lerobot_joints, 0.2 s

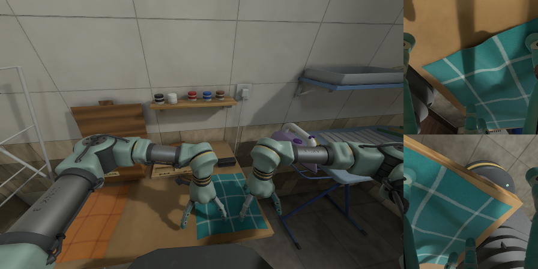R joints 92 50 -100 122 -120 102 35, 386 -226 25, -12 -1 -99, -99 -9 12, 142, tips 0 -82 147, 71 41 147, -71 41 147. L joints 88 11 -95 108 -118 101 70, 375 -24 25, -12 -1 -99, 99 9 -12, 142, tips 0 81 147, 71 -41 147, -71 -41 146. Torso joints 297. Base. Head -3 33. Camera 115 -7 532, 83 -5 -55, -6 -100 0
{"right_j1.pos": 91.7, "right_j2.pos": 49.6, "right_j3.pos": -100.3, "right_j4.pos": 122.2, "right_j5.pos": -119.5, "right_j6.pos": 101.9, "right_j7.pos": 35.3, "right_grip.pos": 100, "right_thumb_x.pos": 0.0, "right_thumb_y.pos": -81.6, "right_thumb_z.pos": 147.2, "right_index_x.pos": 71.0, "right_index_y.pos": 40.7, "right_index_z.pos": 146.8, "right_middle_x.pos": -71.4, "right_middle_y.pos": 40.9, "right_middle_z.pos": 147.0, "left_j1.pos": 88.0, "left_j2.pos": 11.0, "left_j3.pos": -95.2, "left_j4.pos": 107.8, "left_j5.pos": -118.2, "left_j6.pos": 101.3, "left_j7.pos": 70.3, "left_grip.pos": 100, "left_thumb_x.pos": 0.0, "left_thumb_y.pos": 81.5, "left_thumb_z.pos": 146.8, "left_index_x.pos": 71.4, "left_index_y.pos": -41.0, "left_index_z.pos": 146.6, "left_middle_x.pos": -71.5, "left_middle_y.pos": -40.9, "left_middle_z.pos": 146.4, "t1.pos": 296.9, "forward.pos": 0.0, "left.pos": 0.0, "turn_left.pos": 0.0, "pan.pos": -3.3, "tilt.pos": 33.2}

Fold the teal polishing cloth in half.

{"right_j1.pos": 91.4, "right_j2.pos": 49.5, "right_j3.pos": -100.4, "right_j4.pos": 122.1, "right_j5.pos": -119.7, "right_j6.pos": 101.7, "right_j7.pos": 35.4, "right_grip.pos": 100, "right_thumb_x.pos": 0.0, "right_thumb_y.pos": -82.5, "right_thumb_z.pos": 146.2, "right_index_x.pos": 71.0, "right_index_y.pos": 40.5, "right_index_z.pos": 146.8, "right_middle_x.pos": -71.4, "right_middle_y.pos": 40.7, "right_middle_z.pos": 147.1, "left_j1.pos": 87.7, "left_j2.pos": 11.0, "left_j3.pos": -95.4, "left_j4.pos": 108.0, "left_j5.pos": -118.5, "left_j6.pos": 101.1, "left_j7.pos": 70.5, "left_grip.pos": 100, "left_thumb_x.pos": 0.0, "left_thumb_y.pos": 81.6, "left_thumb_z.pos": 146.7, "left_index_x.pos": 71.5, "left_index_y.pos": -40.9, "left_index_z.pos": 146.7, "left_middle_x.pos": -71.5, "left_middle_y.pos": -40.7, "left_middle_z.pos": 146.5, "t1.pos": 296.9, "forward.pos": -0.1, "left.pos": -0.1, "turn_left.pos": 0.0, "pan.pos": -3.3, "tilt.pos": 33.2}
